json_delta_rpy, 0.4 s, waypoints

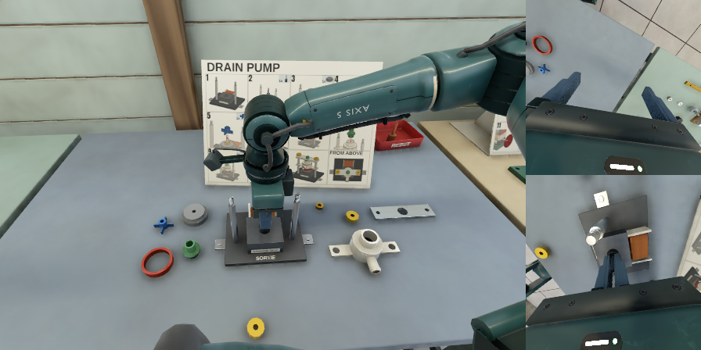R 405 -110 875, 0 0 -100, 98 -20 0, 6. L 401 348 1014, 0 0 -100, 0 100 0, 110. Base. Head -16 42. Camera 110 -23 1264, 72 -20 -67, -27 -96 0

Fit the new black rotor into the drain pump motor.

{"right": {"grip": 0.20}, "left": {"position": {"x": 0.3, "y": 0.0, "z": 0.0}}, "base": {"forward": 0.1, "left": -0.1, "turn_left": 0.0}}
